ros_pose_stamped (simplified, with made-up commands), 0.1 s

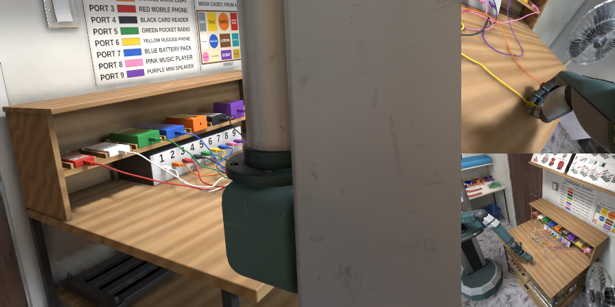R 624 390 799, -1 11 -99, 90 43 4, 5, tips 15 34 124, 25 55 125, 7 54 125. Base. Camera -325 8 1117, 75 61 -25, 61 -79 -8
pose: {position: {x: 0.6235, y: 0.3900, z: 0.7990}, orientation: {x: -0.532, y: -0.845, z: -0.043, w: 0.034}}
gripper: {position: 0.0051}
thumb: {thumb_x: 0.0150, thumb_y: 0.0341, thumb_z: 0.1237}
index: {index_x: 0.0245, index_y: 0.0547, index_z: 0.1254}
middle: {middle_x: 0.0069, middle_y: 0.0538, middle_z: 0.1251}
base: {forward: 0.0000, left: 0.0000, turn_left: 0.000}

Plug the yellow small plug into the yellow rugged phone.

pose: {position: {x: 0.6304, y: 0.3865, z: 0.7993}, orientation: {x: -0.536, y: -0.843, z: -0.043, w: 0.034}}
gripper: {position: 0.0000}
thumb: {thumb_x: 0.0169, thumb_y: 0.0481, thumb_z: 0.1189}
index: {index_x: 0.0226, index_y: 0.0473, index_z: 0.1226}
middle: {middle_x: 0.0060, middle_y: 0.0469, middle_z: 0.1219}
base: {forward: 0.0001, left: 0.0000, turn_left: 0.000}
